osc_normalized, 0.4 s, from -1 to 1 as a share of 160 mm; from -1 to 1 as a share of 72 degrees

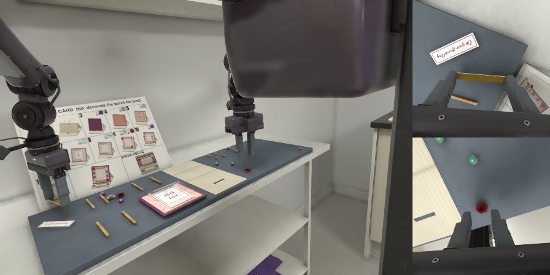R 365 -177 977, 0 0 -100, -26 -97 0, 27. L 551 318 963, 0 0 -100, 96 27 0, 69. Base. Camera -128 386 1221, 75 -62 -24, -65 -75 -8

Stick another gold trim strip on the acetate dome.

[0.000, 0.000, 0.000, 0.000, 0.000, 0.000, 0.51, -0.382, -0.432, 0.081, 0.003, 0.001, 0.308, -0.21, 0.000, 0.000, 0.000]
